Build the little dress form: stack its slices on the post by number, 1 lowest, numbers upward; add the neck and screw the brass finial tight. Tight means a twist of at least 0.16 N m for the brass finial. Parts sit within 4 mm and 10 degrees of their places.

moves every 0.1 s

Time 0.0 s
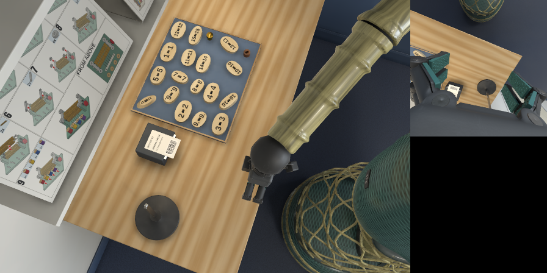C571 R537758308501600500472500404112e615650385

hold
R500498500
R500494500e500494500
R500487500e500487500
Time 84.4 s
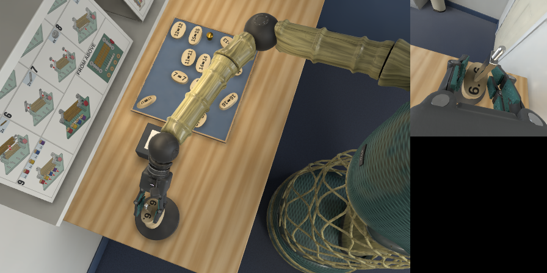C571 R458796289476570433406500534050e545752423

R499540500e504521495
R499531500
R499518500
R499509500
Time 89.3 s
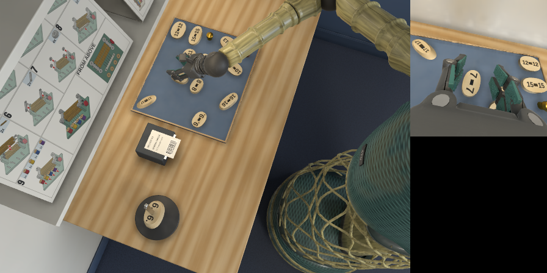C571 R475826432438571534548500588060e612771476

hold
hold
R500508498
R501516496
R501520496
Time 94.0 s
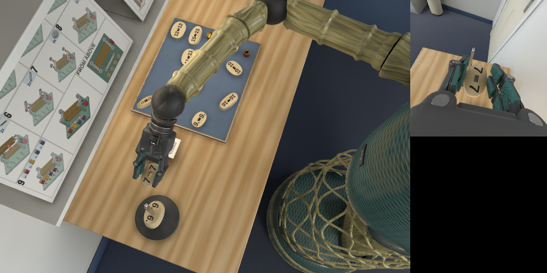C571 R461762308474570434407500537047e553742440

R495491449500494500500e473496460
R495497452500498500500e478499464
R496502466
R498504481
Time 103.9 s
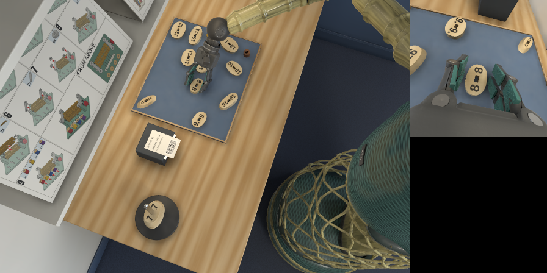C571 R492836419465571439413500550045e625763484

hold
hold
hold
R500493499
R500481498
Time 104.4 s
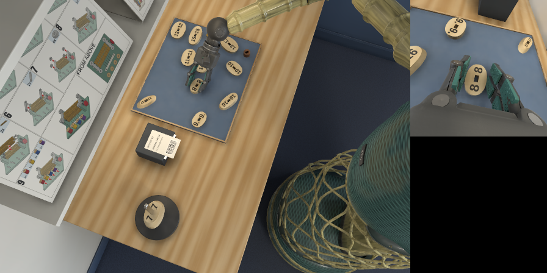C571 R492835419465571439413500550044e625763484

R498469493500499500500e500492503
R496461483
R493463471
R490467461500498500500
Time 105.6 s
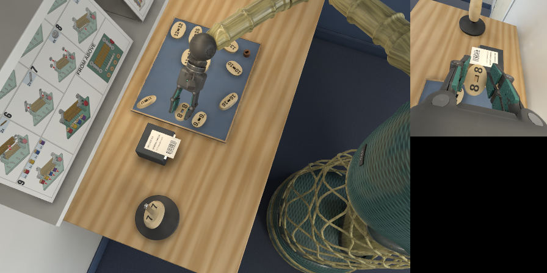C571 R480797373469571437410500544044e598755476

R488473453499498500500e467494483
R488473453500498501500e466492481
R488474454500498501500e465491479
R488474454500498500500e466492478
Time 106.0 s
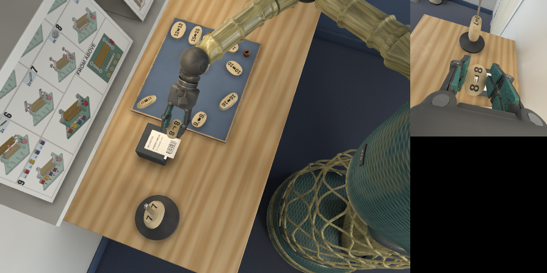C571 R475786353471571435409500541044e584751468

R488473453500498500500
R488473453500498500500
R489473453500498500500
R489474453500498500500e467489471
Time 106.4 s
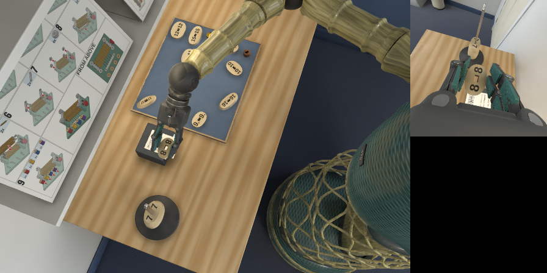C571 R470775333473571434407500538044e568746457

R488474453500498501500e468488470
R488474453499498501500e469488468
R488477453e470489466
R488482451500499500500e470489463
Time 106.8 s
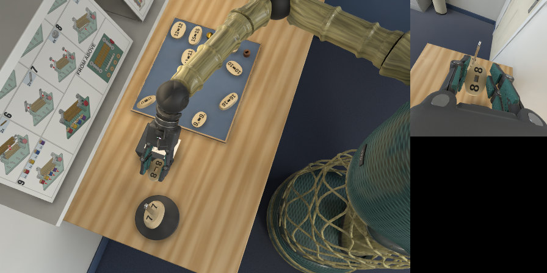C571 R465764313475570433406500535044e555741443

R488488450e472491462
R489495452e476494464
R491500461e481497469
R494503475
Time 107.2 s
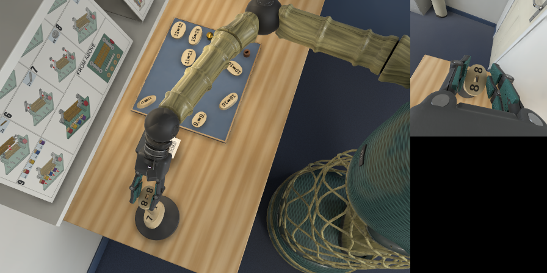C571 R460761293476571434406500534044e544738427

R496504488
R498505496
hold
hold
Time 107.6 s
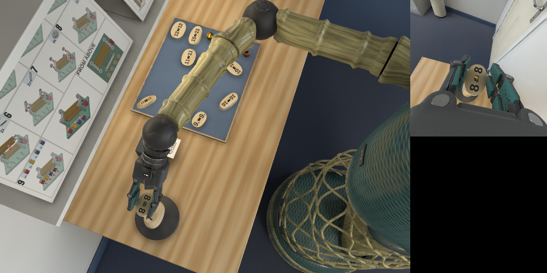C571 R459763290475571434406500535044e543739424

R500500500
hold
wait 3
R501500501
hold
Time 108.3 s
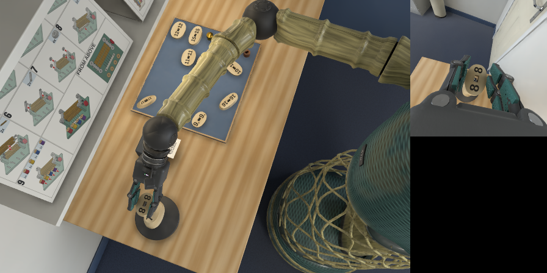C571 R459763290475571434406500535044e543739425

hold
hold
R499503498
R498507498
R499510499
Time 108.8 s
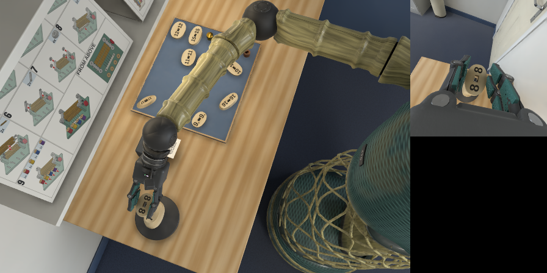C571 R458765289475571434406500535044e543739424

R500510500
R500509500
R500509500
R500513500
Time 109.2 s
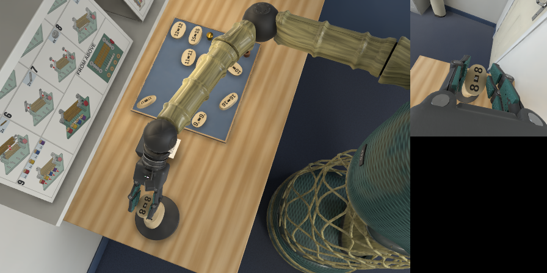C571 R458768289475570434406500535044e543741424

R500519500
R500528500
R500537500e504523498
R499543500e505526497
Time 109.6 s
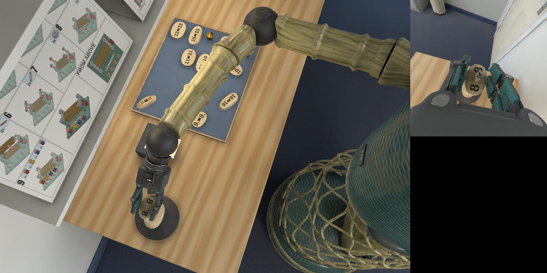C571 R458780289475571434406500535044e544748424

R499543500e505524497
R499539500e505520498
R500535500e504518497
R500526500
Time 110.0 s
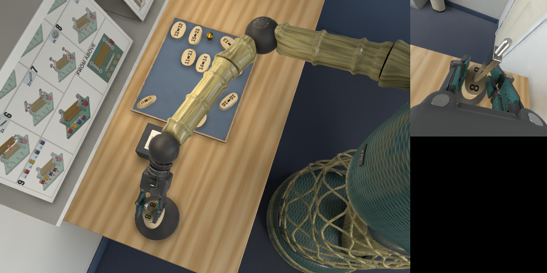C571 R458797289476570433406500534044e546757423

R499516500
R499508500
R499504501
hold
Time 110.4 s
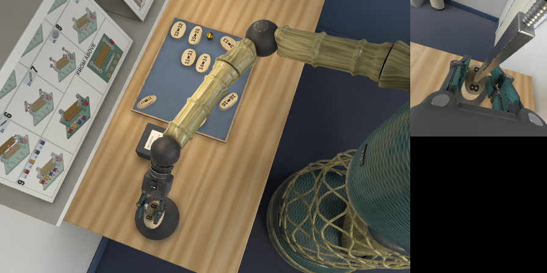C571 R458802289475570433406500535044e547759422

hold
R500501500501500500514
hold
R499500500
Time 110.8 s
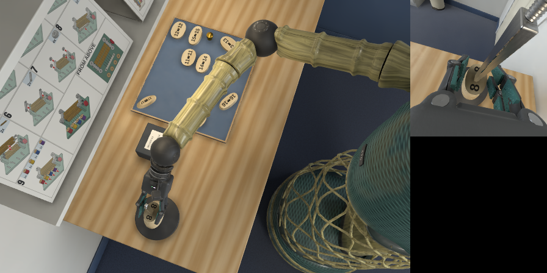C571 R458802289476571434406500535058e547759422

hold
R502496505
R506493514
R509489525
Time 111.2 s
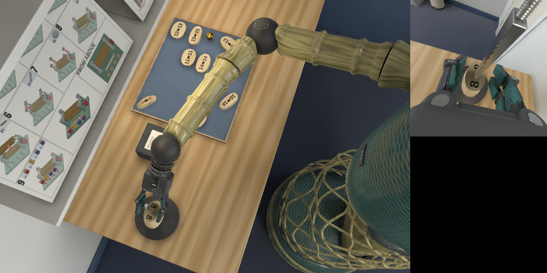C571 R459801292475571434406500535058e548758425

R513486532
R515487538e521498534
R516491541500501500500
R518497544500502500500
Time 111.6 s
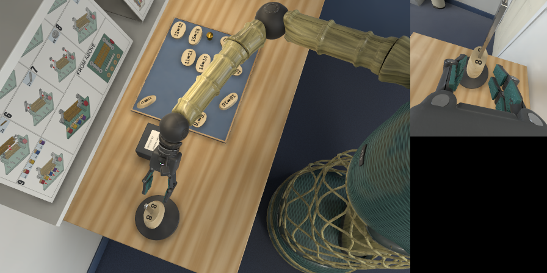C571 R465796308474571434407499536058e556756439

R519503546500502500500
R520509546500503499500
R519512546500504499500e535506534
R519513546500504499500
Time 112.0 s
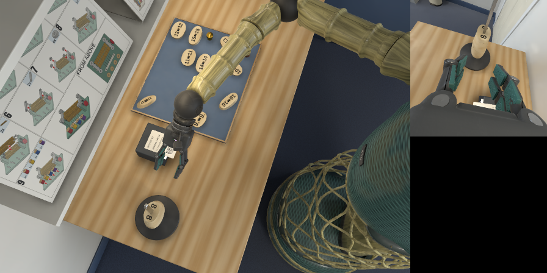C571 R473798328471571435409499540058e570756455

R519514546500504500500
R520515546500504500500
R520516546500503500500e540504528
R518517545500503500500e539504525
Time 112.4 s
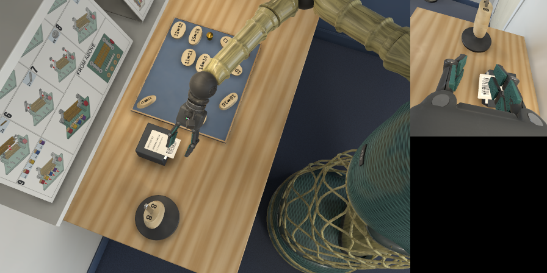C571 R482805348467570437411499546058e587757468

R519521544500504499500e538504522
R518523543500504499500e538504520
R518525541500504500500
R516525539500503500500
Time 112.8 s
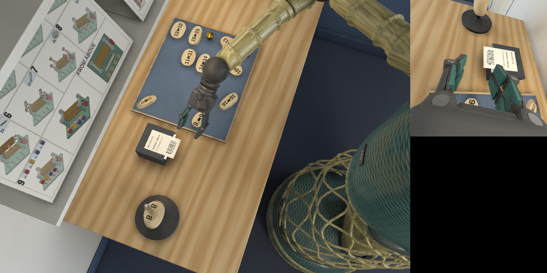C571 R490814367464571439414500551058e603759477

R515525535500503500500
R512521528
R509516520500502499500
R505510514
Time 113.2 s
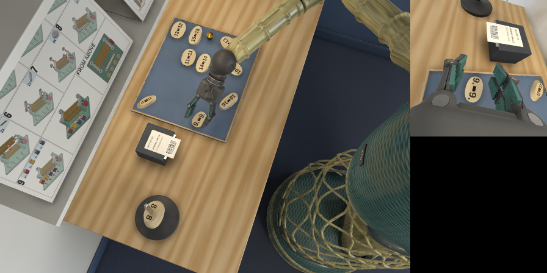C571 R495823379462570440416500554058e614759481

R503506508501501500500e508503502
R503504505
R502503503
R501501502
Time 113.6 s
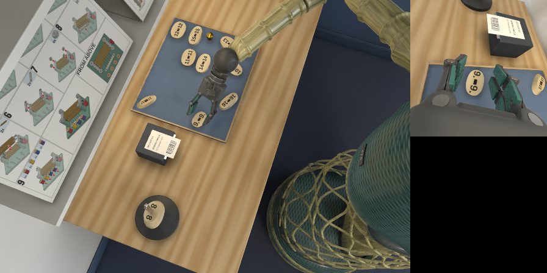C571 R496825382461571441416500555058e616760482

R500501501
hold
R500500500
hold
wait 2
